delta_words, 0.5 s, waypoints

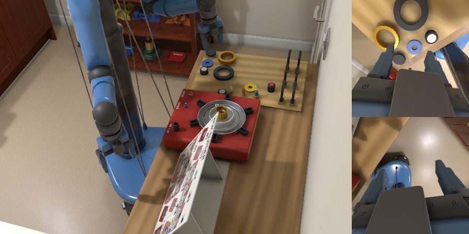R -286 1113 893, 1 100 -5, -84 -2 -55, 94. L 74 1114 1520, 10 100 1, -92 9 -39, 62. Base. Camera 1259, -6 71 70, 100 8 0

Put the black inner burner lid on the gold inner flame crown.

R right 0 L left 6 down 75 away 104 tipaway 10 ccw 1 tipleft 10 B500500500
